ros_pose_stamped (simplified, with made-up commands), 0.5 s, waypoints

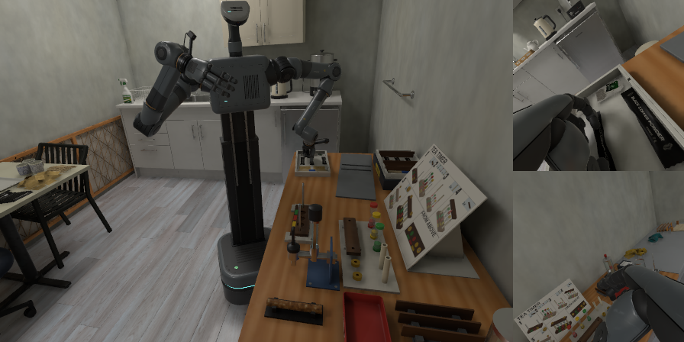R 513 -101 547, -6 83 -55, 100 6 -2, 96, tips 17 -13 122, 29 106 123, 6 107 125, -18 107 121. L 23 387 9, 0 2 -100, 97 -24 -1, 25, tips 17 -18 108, 27 -75 109, 6 -44 75, -13 -40 67. Base. Camera 1488 -211 662, -90 17 -41, 21 98 -6
right_pose: {position: {x: 0.5132, y: -0.1006, z: 0.5473}, orientation: {x: -0.608, y: -0.638, z: -0.318, w: 0.351}}
right_gripper: {position: 0.0960}
right_thumb: {thumb_x: 0.0168, thumb_y: -0.0127, thumb_z: 0.1219}
right_index: {index_x: 0.0291, index_y: 0.1060, index_z: 0.1235}
right_middle: {middle_x: 0.0056, middle_y: 0.1070, middle_z: 0.1246}
right_ring: {ring_x: -0.0180, ring_y: 0.1068, ring_z: 0.1211}
left_pose: {position: {x: 0.0234, y: 0.3869, z: 0.0088}, orientation: {x: -0.787, y: -0.618, z: -0.004, w: 0.007}}
left_gripper: {position: 0.0252}
left_thumb: {thumb_x: 0.0170, thumb_y: -0.0179, thumb_z: 0.1076}
left_index: {index_x: 0.0266, index_y: -0.0751, index_z: 0.1089}
left_middle: {middle_x: 0.0056, middle_y: -0.0440, middle_z: 0.0751}
left_ring: {ring_x: -0.0131, ring_y: -0.0403, ring_z: 0.0667}
base: {forward: 0.0000, left: 0.0000, turn_left: 0.000}

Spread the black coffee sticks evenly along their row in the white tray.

right_pose: {position: {x: 0.5133, y: -0.1005, z: 0.5475}, orientation: {x: -0.608, y: -0.638, z: -0.317, w: 0.351}}
left_pose: {position: {x: 0.0231, y: 0.3865, z: 0.0086}, orientation: {x: -0.785, y: -0.620, z: -0.003, w: 0.007}}
left_gripper: {position: 0.0260}
left_thumb: {thumb_x: 0.0172, thumb_y: -0.0173, thumb_z: 0.1079}
left_index: {index_x: 0.0267, index_y: -0.0758, index_z: 0.1092}
left_middle: {middle_x: 0.0056, middle_y: -0.0438, middle_z: 0.0751}
left_ring: {ring_x: -0.0131, ring_y: -0.0403, ring_z: 0.0669}
base: {forward: 0.0000, left: 0.0000, turn_left: 0.001}
